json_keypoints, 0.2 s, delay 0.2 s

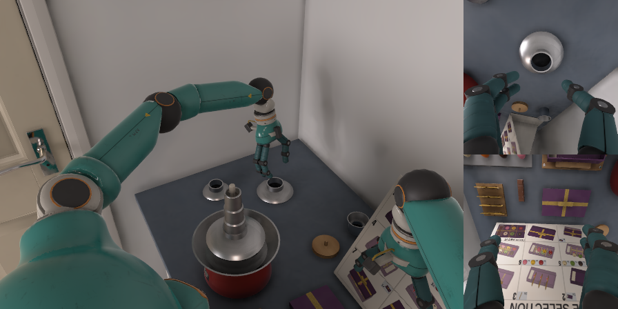R 493 -120 246, 0 0 -100, 0 100 0, 126, tips 0 -75 146, 12 74 147, -12 74 147. L 615 417 105, 7 -23 -97, 96 28 0, 68, tips 0 43 145, 12 -42 146, -12 -42 147. Base. Camera 48 -389 924, 37 70 -62, 86 -50 -5
{"right": {"points": [492.3, -119.6, 366.3, 492.6, -192.7, 246.3, 492.6, -46.6, 246.3], "thumb": [0.0, -74.9, 145.6], "index": [11.5, 73.6, 146.7], "middle": [-11.5, 73.6, 146.7]}, "left": {"points": [606.5, 444.6, 221.1, 657.3, 428.8, 104.9, 573.0, 404.4, 104.5], "thumb": [0.0, 42.9, 145.4], "index": [11.5, -41.9, 146.5], "middle": [-11.5, -41.8, 147.0]}, "base": [0.0, 0.0, 0.000]}

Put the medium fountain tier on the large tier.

{"right": {"points": [492.3, -119.6, 366.2, 492.6, -192.7, 246.2, 492.6, -46.6, 246.2]}, "left": {"points": [606.1, 446.7, 188.9, 656.9, 430.8, 72.8, 572.7, 406.5, 72.4], "thumb": [0.0, 42.4, 145.4], "index": [11.5, -41.8, 146.6], "middle": [-11.5, -41.7, 147.0]}, "base": [-0.1, 0.1, 0.000]}
